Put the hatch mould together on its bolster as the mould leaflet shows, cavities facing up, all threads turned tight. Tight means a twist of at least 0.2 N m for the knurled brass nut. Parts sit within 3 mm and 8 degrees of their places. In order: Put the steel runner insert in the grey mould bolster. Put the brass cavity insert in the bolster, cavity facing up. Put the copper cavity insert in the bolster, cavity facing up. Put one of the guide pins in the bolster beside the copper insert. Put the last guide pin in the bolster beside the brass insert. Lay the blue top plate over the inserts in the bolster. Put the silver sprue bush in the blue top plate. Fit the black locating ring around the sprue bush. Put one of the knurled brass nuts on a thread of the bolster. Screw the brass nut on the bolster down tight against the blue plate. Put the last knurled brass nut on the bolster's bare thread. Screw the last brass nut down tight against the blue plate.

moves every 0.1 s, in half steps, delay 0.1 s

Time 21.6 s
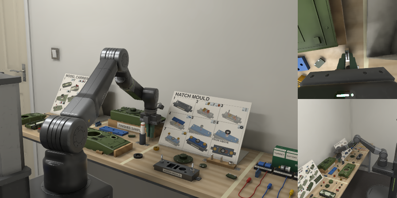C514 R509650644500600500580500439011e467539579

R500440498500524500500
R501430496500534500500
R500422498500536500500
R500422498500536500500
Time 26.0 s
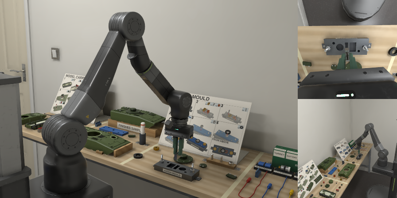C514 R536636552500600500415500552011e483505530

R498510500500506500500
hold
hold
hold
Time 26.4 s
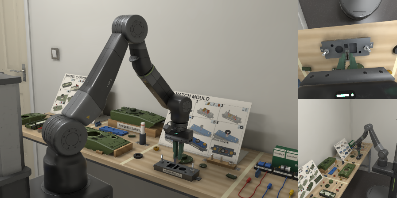C514 R536639552500600500418500557011e485506532

hold
hold
R496498501
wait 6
R497500495
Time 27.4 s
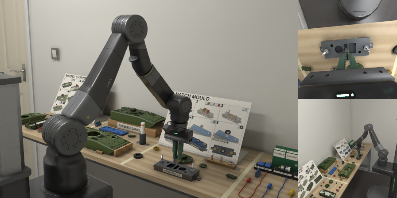C514 R536639552500600500418500557011e484506532

R498502491
R497506487500498500500
R495510487
R496512491
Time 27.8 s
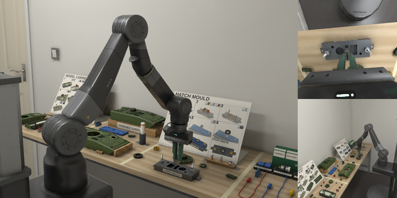C514 R536641550500600500418500557011e485506531

R499512496
R498512498
R498512500
R498512500
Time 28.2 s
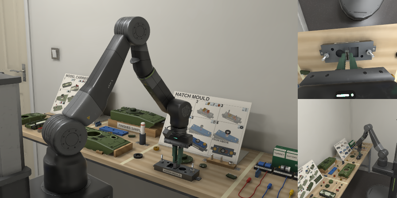C514 R536644549499600500418500557011e487508532

R498514500
R498514500
R498510500
hold
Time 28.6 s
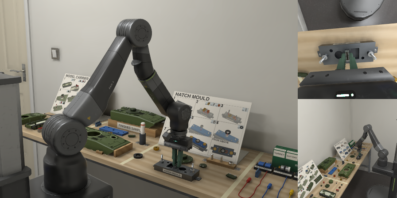C514 R536647549500600500418500557011e489510534

hold
R498500500500500498512
hold
hold
hold
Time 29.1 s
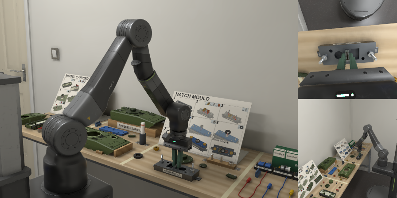C514 R536647549501600500418500557011e489510534

hold
R498498498
hold
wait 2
R498480500500502502500
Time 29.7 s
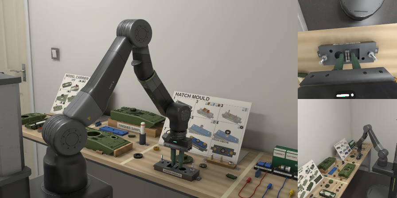C514 R536647549500600500418500557023e489510534

R495464503500508502500
R485454513498518502500
R474450527495530503500
R464456537495536505500
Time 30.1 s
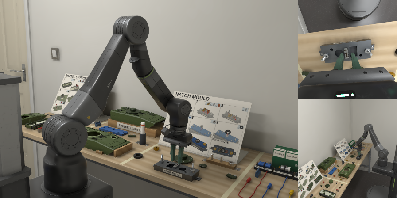C514 R534641550499600499422500562023e485507532

R456464544494536507500
R453470549494536507500
R452474551494536507500
R450478551496536507500
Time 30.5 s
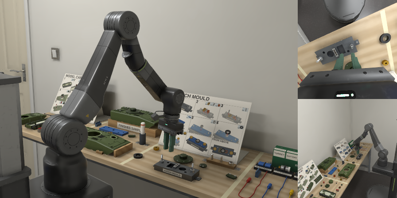C514 R525632560494600496442500581023e477503534

R450482553496538507500
R450484553498538508500
R450486553498536508535
R450486553498536508500
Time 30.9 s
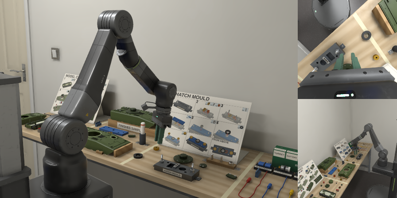C514 R515629572487599495468500595023e471502537

R450488555500536508500
R450490555500536508500
R451490557500538508500
R449492557500538508500
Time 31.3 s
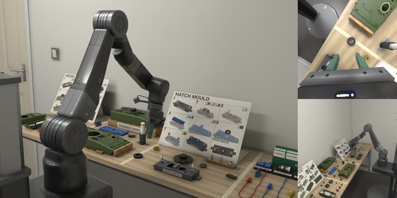C514 R504626585481598499495500600058e466502541

R449492557502536509500
R452494555502536509500
R452496555502536509500
R451496557504536509500
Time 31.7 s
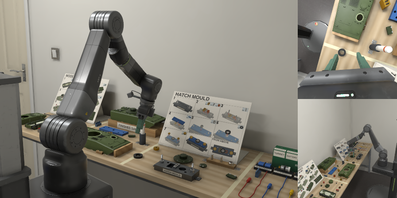C514 R493625597475597505524501597058e462503544

R451496557505538507500
R451498557505538507500
R451500557505536507500
R453500558507536508500
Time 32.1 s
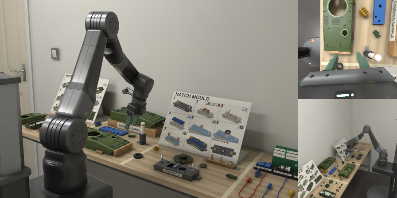C514 R482624611473595515550500586058e458504547

R454500556507536506500
R454502556507536506500
R453504558507536506500
R455508558507538506500
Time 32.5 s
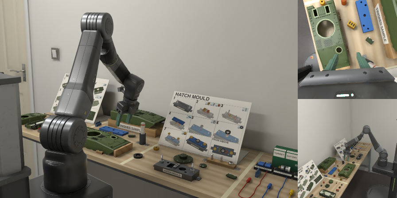C514 R471625624474593527572500569058e453504551

R455510556507538506500
R456512554507536504500
R458514553508536502500
R461522551510536502500
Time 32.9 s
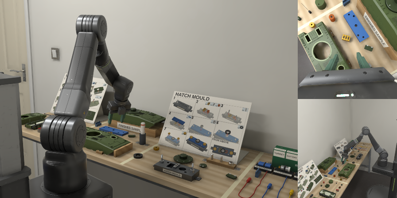C514 R461628637480591538589500546058e446507556

R463528547509536504500
R472530537507530504500
R481528525506524501500
R491524512504518499500
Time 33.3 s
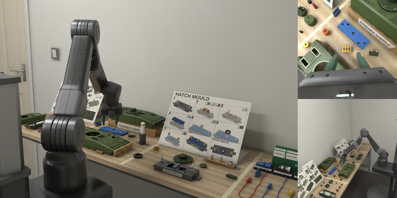C514 R453634648489588547598501521058e439511562

R495516503504512501500
R500508498
hold
R500498498
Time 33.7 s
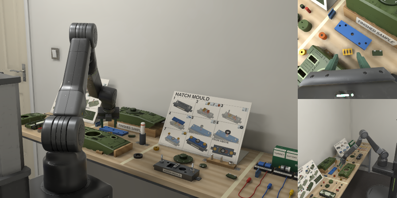C514 R452638650494587550599501512058e437514565

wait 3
R503498496
hold
hold
R501498496
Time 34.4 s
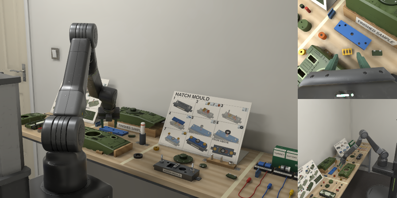C514 R452638650494587550599501512058e437514565

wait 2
R499516506
R495534515500498498500
R494538517500496498500
R497534516500496500500
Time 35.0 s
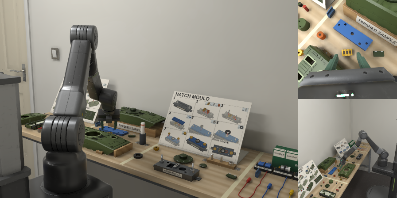C514 R452642651494587550599500512058e437517568

R499526512
R498518508
R497508504
hold
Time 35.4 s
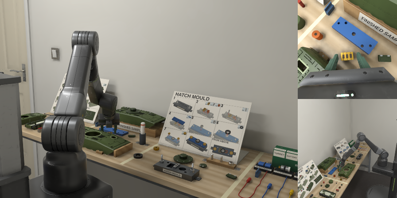C514 R451648655493587549599500514058e437522573

R500498498
hold
R500498498500500500460
R500498498500500500460
R500498498500500500460
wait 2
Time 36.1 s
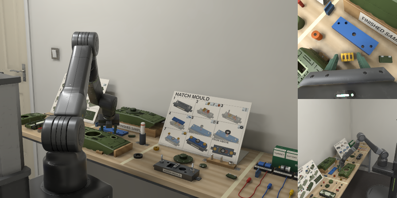C514 R451649655493587549599500514058e437523574

R501498496500500500460
R501498496500500500490
R500498498500500500490
R500498498500500500490
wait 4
R500476498505504503500
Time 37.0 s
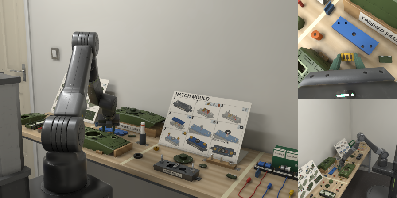C514 R451649655493587549599500514039e437523574

R498454498511508504500
R494430491517512508500
R492420478522518513500
R501424449520524512500
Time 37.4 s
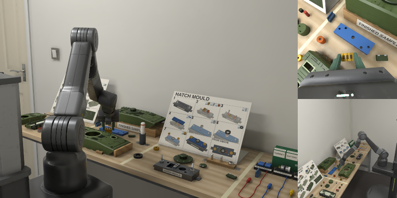C514 R450640655493583556600503509039e437517568

R512436425516528512500
R526450416514532511500
R540464416511534508500
R549474420509536508500
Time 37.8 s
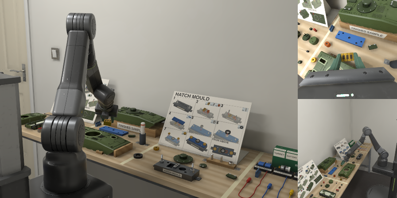C514 R453626640499574568599512488039e438504552

R553480425507536506500
R548486437505530503500e521480459
R539490451504526501500e521484468
R538492457502524502500
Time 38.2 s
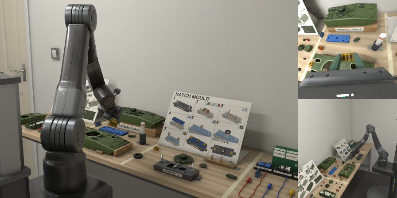C514 R464622625514570570592517464039e441497541

R543492450502528502500
R552492439502534500500
R556492438502536500500
R556496438502536500500
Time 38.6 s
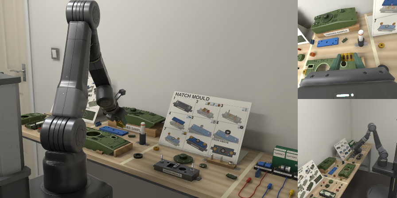C514 R473620614529569566581519445039e443494535

R556498438500538502500
R556498440500538502500
R555500442500538502500
R553500444498538502500
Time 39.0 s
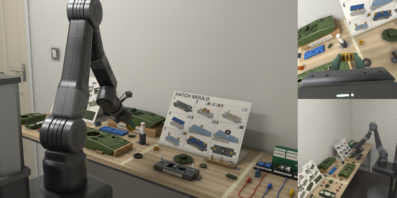C514 R486620600545570556562520424039e446493530

R551502443498536502500
R550504445498536502500
R548504447496538501500
R548504447495538503500
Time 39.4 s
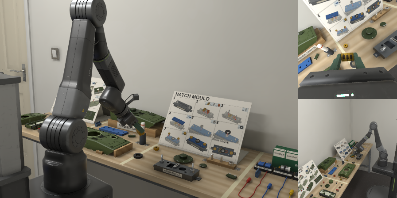C514 R498621588558571540538519410039e450492528

R548506449497536505500
R546508448497536505500
R544510448495536505500
R543510450495536505500
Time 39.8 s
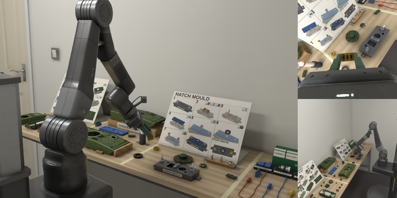C514 R509622577564575519510517402039e455493528

R542512454496536507500
R540514453496536509500
R539518453496536509500
R536520454496536509500
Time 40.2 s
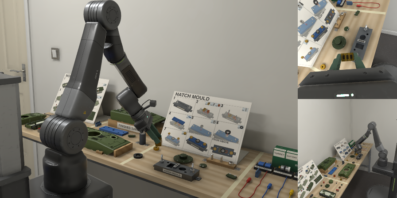C514 R518626566562579499481513403039e462495528

R535524458496534511500
R531528460495532513500
R523532466495530513500
R515532477496524511500
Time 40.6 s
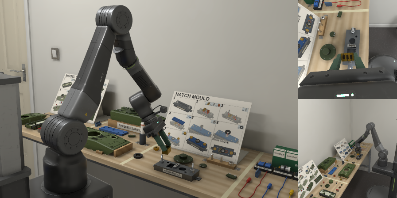C514 R526632557551584481455507411039e472500530

R507526487496516509500
R502518492499510506500
R499510496499504504500
hold
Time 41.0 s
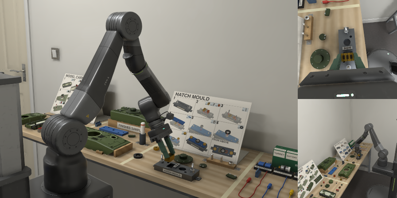C514 R529638553541586472443500418039e480504533

hold
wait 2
R498498500
R498498502
hold
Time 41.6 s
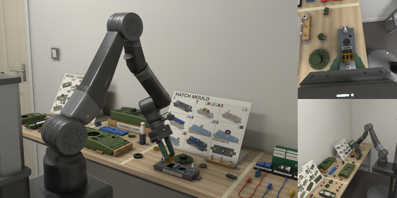C514 R529639553541587471443500418039e480505533

hold
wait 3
R501500496
R506502493
R508506491500502500500
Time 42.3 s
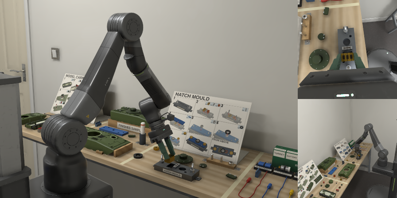C514 R529639553541587471443500418039e481505533

R508508493
R505512495
R500514498
R498512500
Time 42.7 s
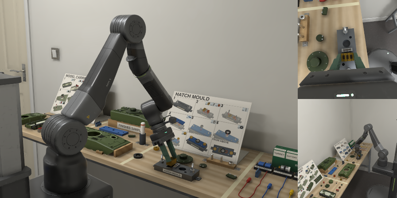C514 R531642552540587471442500418039e483506534

R498510500
R498512498
R498514498
R498512500
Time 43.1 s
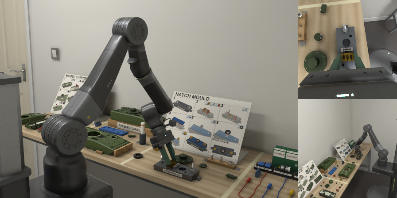C514 R531645552540587471442500418039e485508535

R498508500
hold
R498500500
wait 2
R498502498500500500512
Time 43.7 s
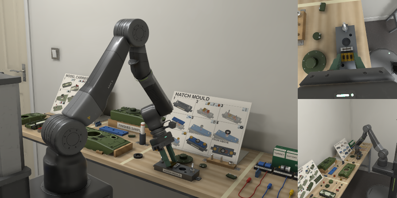C514 R531646552540587471442500418039e486510536

hold
hold
hold
R498498500
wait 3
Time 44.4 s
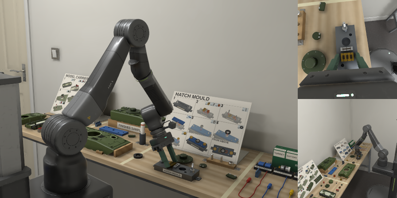C514 R531647552540587471442500418051e486510537

R498480500502498500500
R493460505502494500500
R474448525500486500500
R455444548498476500500
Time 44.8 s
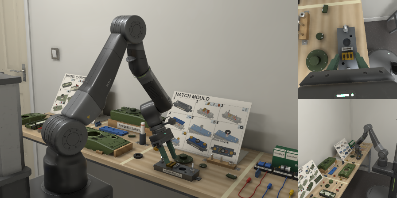C514 R529641553541587473445500417051e483507534

R439450565500472498500
R432460571500472500500
R429470575500472500500
R429476577500472500500
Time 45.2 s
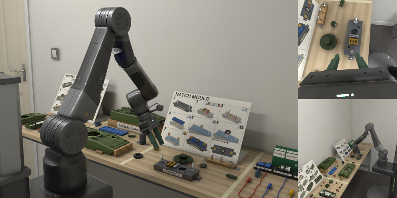C514 R516631568546587482464500407051e470500534

R427480577500472500500
R427482577502470500496
R425484576502470500500
R425486576500472500500
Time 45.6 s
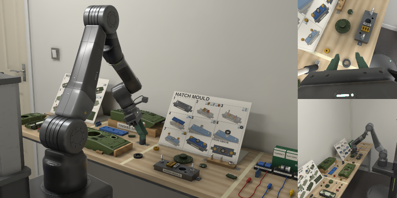C514 R500627585550587493486500401051e459498538

R425488576500472502500
R426490578502470502500
R426492578502470500500
R425494576500472500500
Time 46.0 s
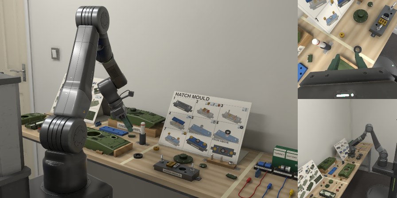C514 R483624603550587504508500400047e450499543

R425496576500472500500
R425498576502470500500
R425498576502470500500
R424498578500472500500
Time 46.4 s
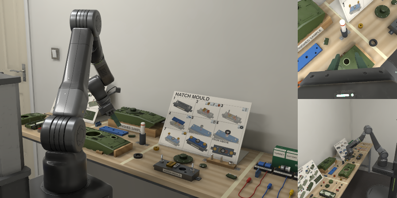C514 R466624620548587515530500405047e443502549

R422502578500472500500
R423504576502470502500
R425506574502470502500
R425506574502470500500
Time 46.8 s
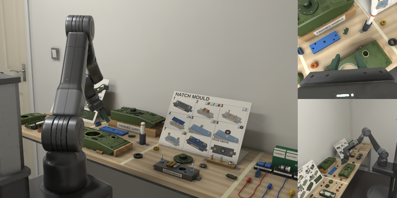C514 R448625638543587525550500413047e436507557

R425510576502470500500
R425514576502472500500
R425522574500472500500
R428526569500472500500
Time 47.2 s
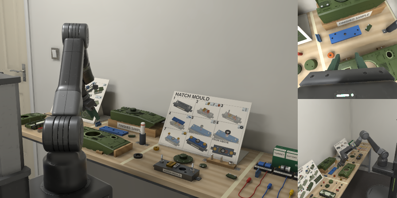C514 R431628656537587534568500427047e429514566

R443532555502476500500
R457534540502480500500
R475532523502486502500
R488524510502490502500
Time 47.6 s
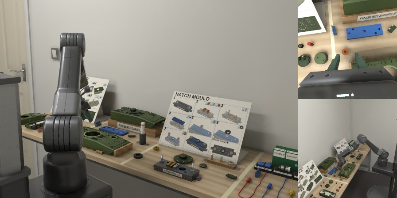C514 R419636667531587539579499439047e424524574

R498512502
hold
hold
hold
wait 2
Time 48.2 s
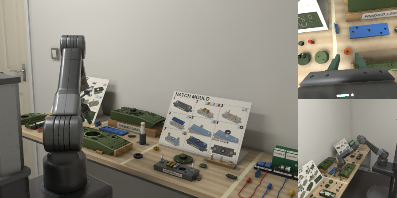C514 R419638668529587541581500442047e424526576

R501496496
R503496495
hold
R500498498
hold
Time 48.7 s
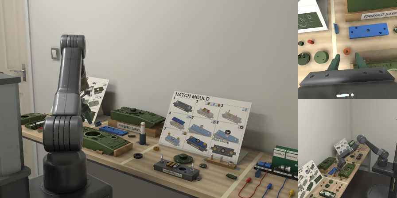C514 R419638668529587541581500442047e424526576

R500502498
R505516505
R510532512
R511538517500498498500
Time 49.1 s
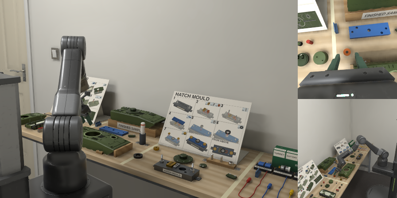C514 R420641669529587540581500442047e424527577

R511532515
R510524510
R509518508
R504510503
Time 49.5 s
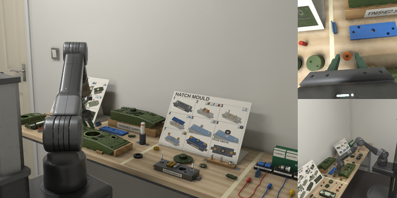C514 R422648672529587541582500442047e425534582

R500502498
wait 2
R500498498500500500460
R500498498500500500460
R500498498500500500460
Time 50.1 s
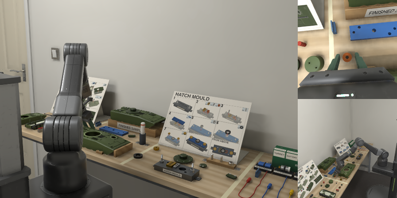C514 R422649673529587541582500442047e425535582

hold
R500498498500500500469
hold
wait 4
R504476493502504500500
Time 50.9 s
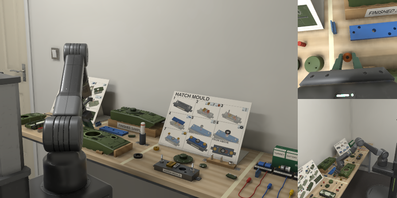C514 R422649673529587541582499442029e425535582

R509452486502510500500
R528436465500516500500
R548434447500522500500
R563442432500526500500
